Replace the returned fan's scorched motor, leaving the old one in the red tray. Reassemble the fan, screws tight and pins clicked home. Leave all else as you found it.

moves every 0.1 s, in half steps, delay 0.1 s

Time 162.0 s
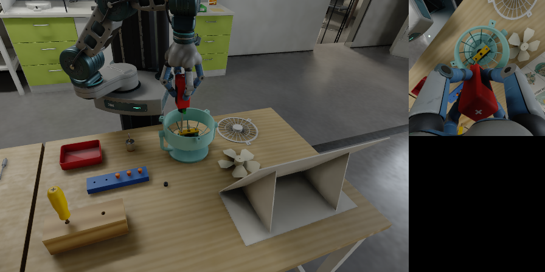C539 R491599426501600500537499407035t500475656i525500657m500529657r471500657e440543455

hold
hold
R500510500
hold
hold
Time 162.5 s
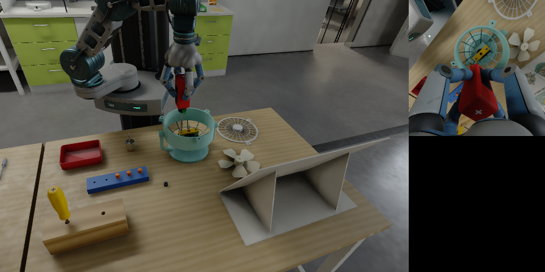C539 R491599426501600500537499407035t500475656i525500657m500529657r471500657e440543455

hold
hold
hold
hold
R502488500
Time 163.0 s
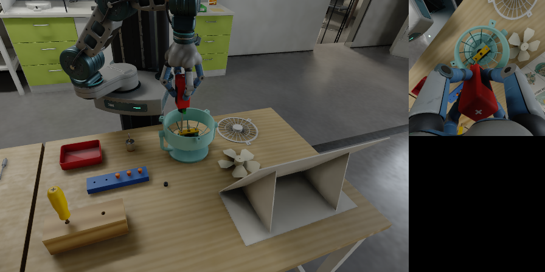C539 R491599426501600500537499407035t500475656i525500657m500529657r471500657e440543455

R504466499e483466495
R520448506502500500500e480452494
R533444514
R549466521
R558502523
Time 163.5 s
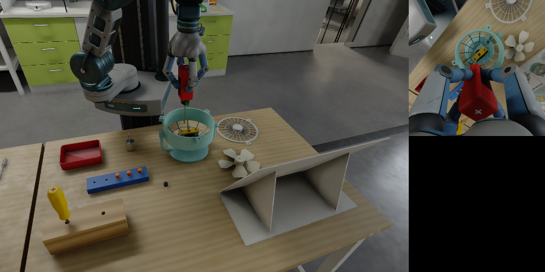C539 R494590427500600501537501407035t500475656i525500657m500529657r471500657e438534453

R545524520e537524501
R524532509
R509524502
R500510502
hold
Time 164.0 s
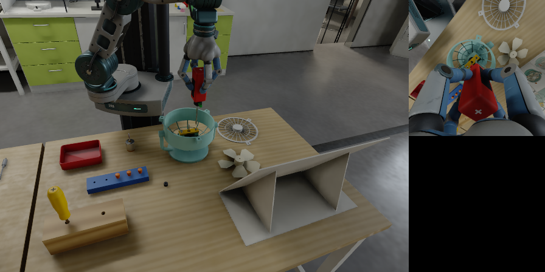C539 R504595431500600501537501407035t500475656i525500657m500529657r471500657e446538454

hold
hold
R500502498
R501508496
R501512496
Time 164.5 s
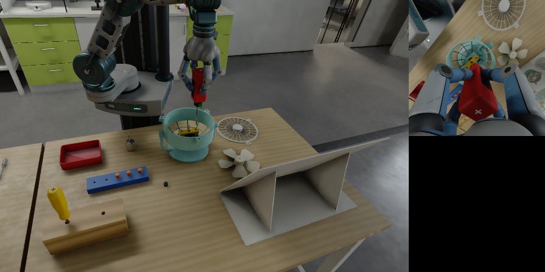C539 R504595431500600501537501407035t500475656i525500657m500529657r471500657e446539454

R500512498
R498512500
R498510500
R500512500
R500512502
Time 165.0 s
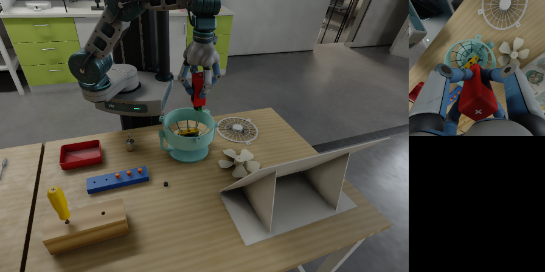C539 R504599431500600501537501407035t500475656i525500657m500529657r471500657e447543454

R500512500
R500514500
R500512500
hold
R502510498
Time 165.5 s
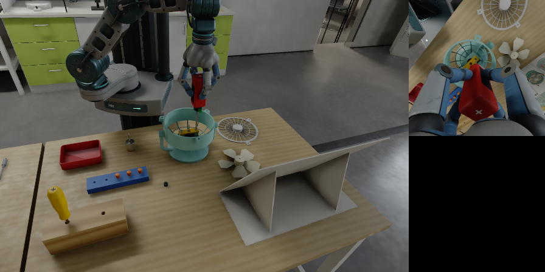C539 R504600431501600501537500407035t500475656i525500657m500529657r471500657e447544455

hold
hold
R500510500
hold
hold
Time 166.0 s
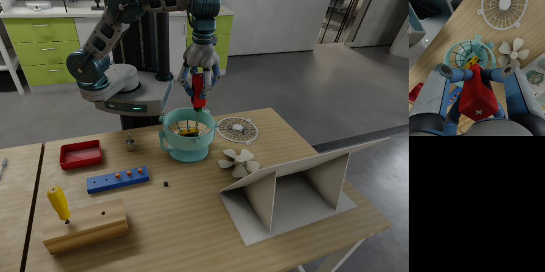C539 R504600431501600501537500407035t500475656i525500657m500529657r471500657e447544455

R500510498
R500510498
hold
R502508500
hold
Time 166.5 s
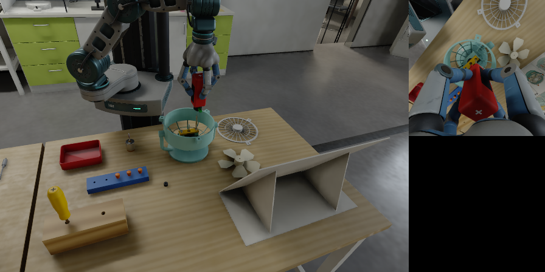C539 R504599431501600501537500407035t500475656i525500657m500529657r471500657e447544455

hold
hold
hold
hold
hold
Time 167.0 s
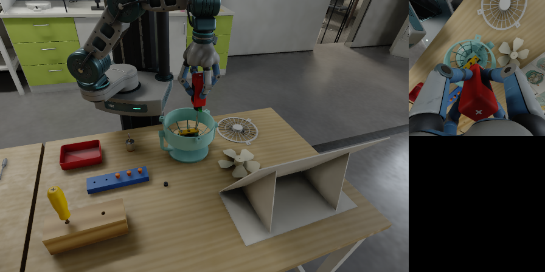C539 R504599431501600501537500407035t500475656i525500657m500529657r471500657e447543455

R500510500
hold
hold
R502510498
hold
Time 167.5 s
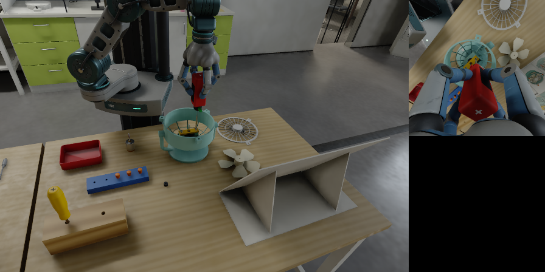C539 R504599431501600501537500407035t500475656i525500657m500529657r471500657e447543455

R500508500
R500508500
hold
hold
hold
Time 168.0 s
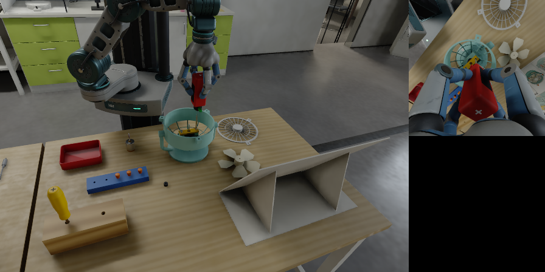C539 R504599431501600501537500407035t500475656i525500657m500530657r471500657e447543454

hold
hold
hold
R500480498
R499456496498500500500
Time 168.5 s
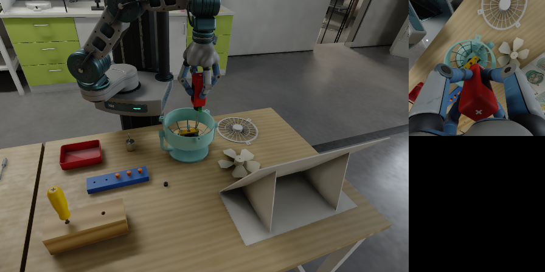C539 R504599431501600501537500407035t500475656i525500657m500530657r471500657e447543454

R494450489
R486462482
R483468475
R482470473e478470500
R478474470e477474509
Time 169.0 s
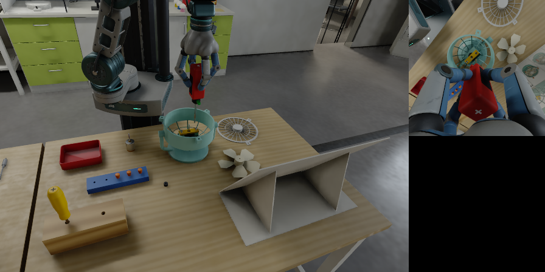C539 R502589427501600500537500407035t500475656i525500657m500530657r471500657e443533453

R461484447e477484507
R448496423e477496496
R439500406e483500487
R436500405e488500482
R439502408e491502475
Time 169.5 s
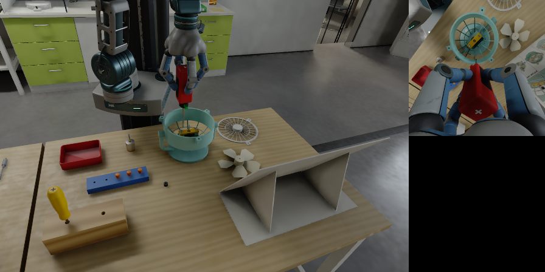C539 R491585410501600500537500407035t500475656i525500657m500530657r471500657e437530453

R439506408e491506467
R439512408e487510456
R439518408e483516446
R441522410e483522442
R441524410
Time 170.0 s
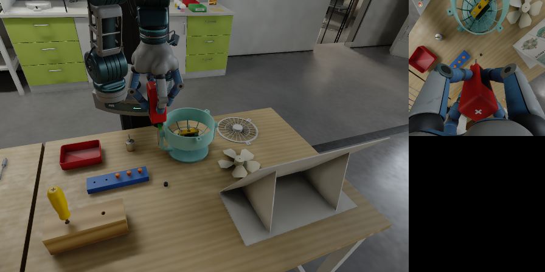C539 R475588386500600500537500407035t500475656i525500657m500530657r471500657e434532442

R442524412
R441524410
R441524410
R441524410
R444524411
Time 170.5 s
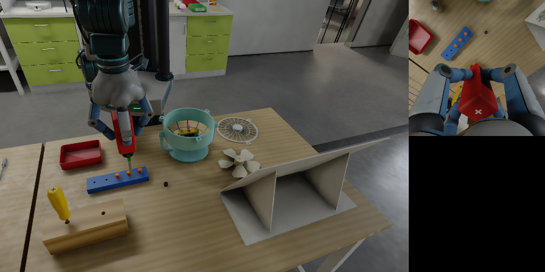C539 R459595361501600501537500407035t500475656i525500657m500530657r471500657e432539426

R447522417e507530444
R457518435e505528454
R473510456
R486504478
hold
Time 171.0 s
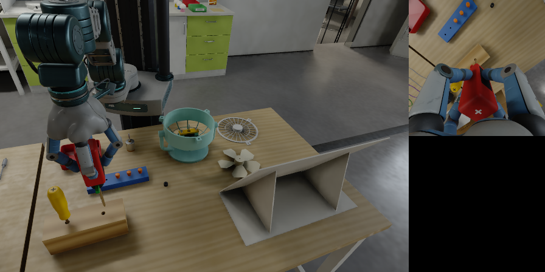C539 R447600342501600501537500407035t500475656i525500657m500530657r471500657e432548412

hold
hold
hold
hold
R500508502
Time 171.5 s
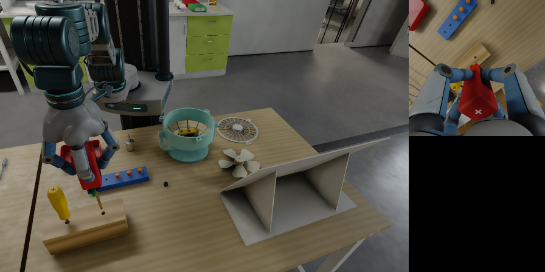C539 R446601341501600500537500407035t500475656i525500657m500530657r471500657e432548411

R499520504
R498524502
R498524502500500500500
R498524502e497492507
R498526502498500498500e498488511
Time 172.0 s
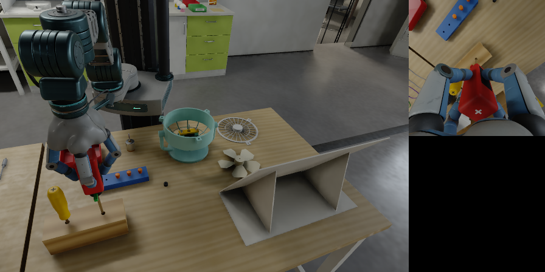C539 R446607342500600500537500407035t500475656i525500657m500530657r471500657e431548412

R501534506496500499500e493484516
R498544509494500499500
R496544509494500499500
R500538508
R498528502
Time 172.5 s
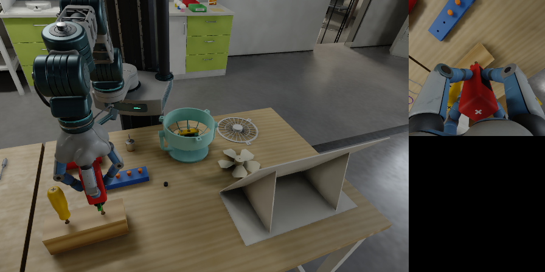C539 R446617343501600496537496407035t500475656i525500657m500529657r471500657e430544416

R498520500
R500510500
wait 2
R500498500t500516492i475500487m500473487r527500487
Rt500505498i491500497m500490497r509500497
Rt500499500i501500500m500501500r499500500
Rt500497500i503500500m500503500r497500500
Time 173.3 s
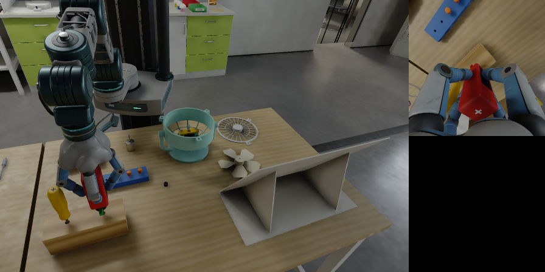C539 R446621343501600496537496407037t500474656i526500657m500530658r470500657e429544415

R500500502t500496500i505500500m500505500r496500500
Rt500490500i510500499m500508499r492500499
Rt500491501i509500500m500505500r494500500
Ri506500500m500502500r497500500
hold
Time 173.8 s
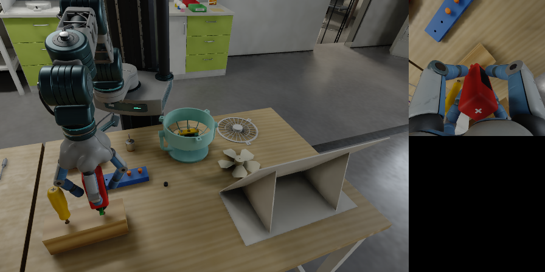C539 R446621344501600496537496407055t500464657i536500657m500538657r463500657e430544416

hold
R500472500504500499500
R500440498508500500500
R500410500
R504402507504498501500
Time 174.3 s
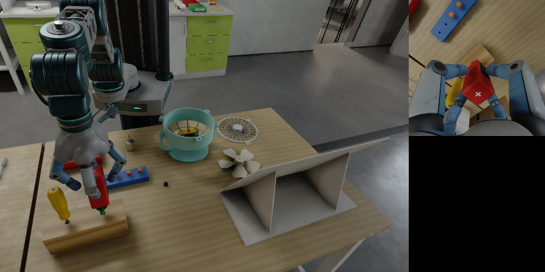C539 R446613343501600499537499407056t500463657i537500657m500538658r463500657e430545415

R522424539502490502500e522478530
R540460570500482500500t500503500i497500500m500497500r503500500e525456564
R557486593500478500500t500505499i494500499m500492498r507500498e518450582
R558500599502478500500t500502500i498500500m500498500r502500500
R556512597502476502500t500505498i493500498m500492497r508500498
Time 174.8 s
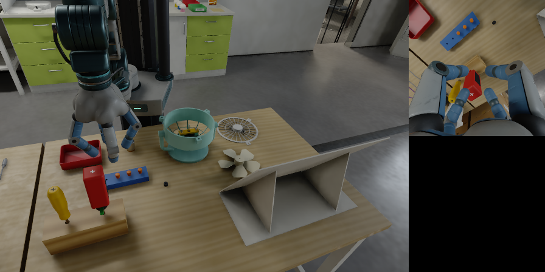C539 R455600359500600499549499413048t500466657i534500657m500533657r466500657e434537426

R558516597502474502500t500499501i501500501m500502501r499500501
R558518597502472500500r498500501
R556520597502474500500
R558522597502476500500t500499500
R558520597500476500500
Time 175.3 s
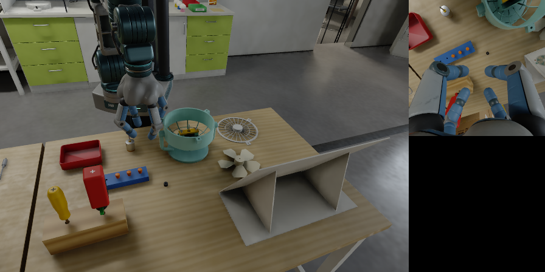C539 R470605384500600499568500427049t500466658i534500657m500534658r466500657e435530445

R558520597500474500500
R556520597502474500500
R558522597502476500500
R557522595502476500500
R557520595502476500500
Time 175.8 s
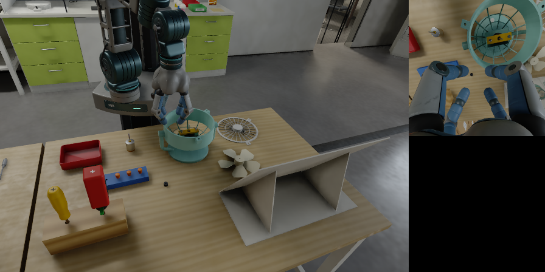C539 R485611410500600499583499444050t500465657i534500657m500534658r466500657e434529459

R555520591502476500500
R543516575502480500500
R531510553502486500500
R515506526
R504502507
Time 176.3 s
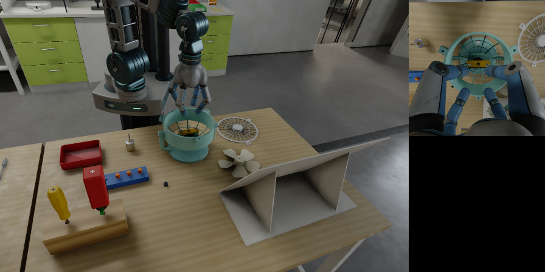C539 R497615429500600500591500459050t500465657i534500657m500534658r466500657e436529464

hold
R500500498500500500500
R500500500
hold
R500502500
R500520500
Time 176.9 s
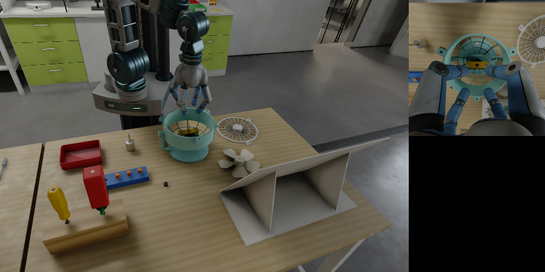C539 R497615430500600500591500460050t500465657i534500657m500534658r466500657e437529464

R500542498
R502564498
R502576500
R500572500
R500562500
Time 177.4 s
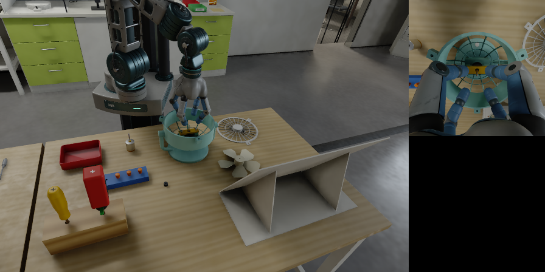C539 R497627429500600500591500459050t500465657i534500657m500535658r466500657e442529461

R498546500
R500534500
R500526500
R500520500
R498512500
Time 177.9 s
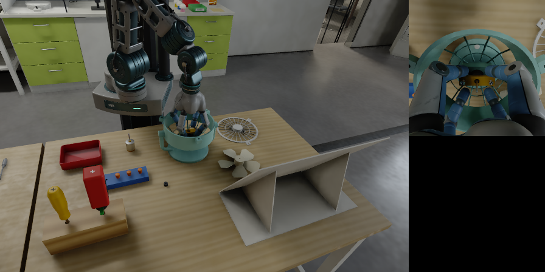C539 R497640429500600500591500459050t500465657i534500657m500535658r466500657e448530457

hold
hold
Rt500505500i495500500m500494500r505500500
hold
Rt500505500i495500500m500494500r505500500
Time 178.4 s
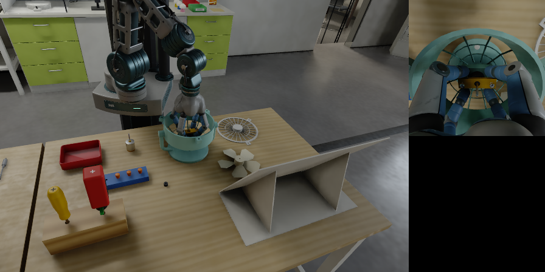C539 R497641429500600500591500459045t500468658i532500658m500532658r468500657e449530457

Rt500505500i495500500m500494500r505500500
Rt500505500i495500500m500494500r505500500
Rt500505500i495500500m500494500r505500500
Rt500502499i497500499m500496498r503500499
Rt500504498i492500497m500492496r507500497
Rt500507496i488500494m500487493r512500494
